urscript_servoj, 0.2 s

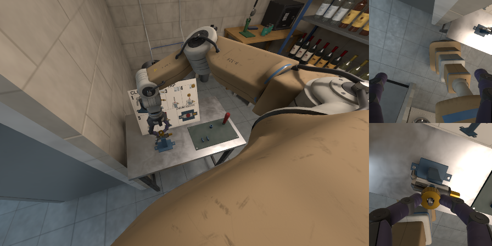R joints 89 13 -119 78 -61 6 -105, 413 -173 171, -3 2 -100, -14 -99 -2, 22, tips 0 -20 145, 0 19 146. L joints 160 3 -146 79 -73 75 -130, 373 223 614, 0 0 -100, 0 -100 0, 126, tips 0 75 146, 0 -74 147. Torso joints 727. Base. Head -40 54. Camera 72 -47 736, 44 -38 -81, -65 -76 0
servoj([1.5510, 0.2257, -2.0694, 1.3653, -1.0663, 0.1128, -1.8398]) # right
rq_move(210) # right
set_thumb([0.000, -0.020, 0.145]) # right
set_index([0.000, 0.019, 0.146]) # right
servoj([2.7870, 0.0586, -2.5416, 1.3797, -1.2704, 1.3148, -2.2755]) # left
rq_move(0) # left
set_thumb([0.000, 0.075, 0.146]) # left
set_index([0.000, -0.074, 0.147]) # left
set_torso([0.727])
set_base([0.000, 0.000, 0.0000])
set_head([-0.7017, 0.9479])

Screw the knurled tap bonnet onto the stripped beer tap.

servoj([1.5405, 0.2127, -2.0753, 1.3375, -1.0676, 0.1213, -1.8423]) # right
rq_move(240) # right
set_thumb([0.000, 0.005, 0.133]) # right
set_index([0.000, -0.015, 0.128]) # right
set_base([0.000, 0.000, 0.0001])
